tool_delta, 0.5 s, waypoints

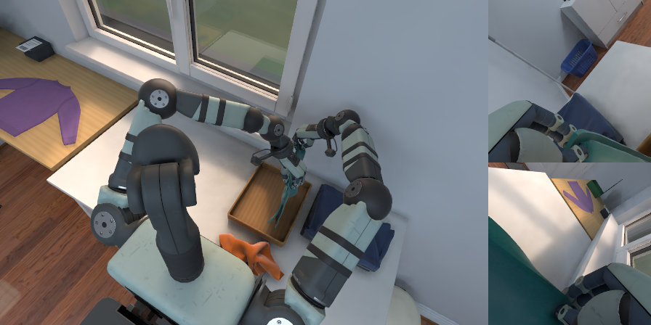R 244 721 612, 4 100 6, -87 0 50, 0, tips 15 42 100, 19 50 106, 4 48 105, -11 42 102. L 187 718 466, -1 100 0, -87 -1 49, 1, tips 16 -37 102, 18 -52 106, 6 -48 105, -11 -44 103. Base. Camera 1028, 5 80 60, 100 -7 0

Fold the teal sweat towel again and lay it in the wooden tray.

R502488533500500500500t504527480i497473486m500488493r500500500 L501485523500500501499t503467477i497530485m498512493r500501499 B500500500
